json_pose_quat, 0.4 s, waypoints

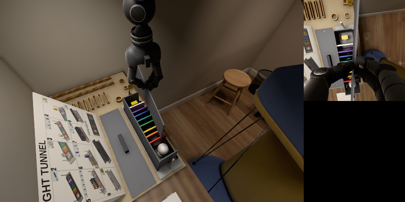R 518 -294 277, -4 -2 -100, -98 -19 4, 0, tips 0 -10 175, 15 10 178, -15 10 177. Base. Camera 549 94 663, -9 -62 -78, -99 13 1
{"arm": {"position": [0.518, -0.294, 0.277], "rotation": [0.019, 0.771, -0.637, -0.007], "gripper": 0.000, "thumb": [0.000, -0.010, 0.175], "index": [0.015, 0.010, 0.178], "middle": [-0.015, 0.010, 0.177]}, "base": [0.000, 0.000, 0.000]}

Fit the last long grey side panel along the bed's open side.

{"arm": {"position": [0.473, -0.258, 0.227], "rotation": [0.031, 0.828, -0.560, -0.020], "thumb": [0.000, 0.008, 0.166], "index": [0.015, -0.010, 0.168], "middle": [-0.015, -0.007, 0.168]}}
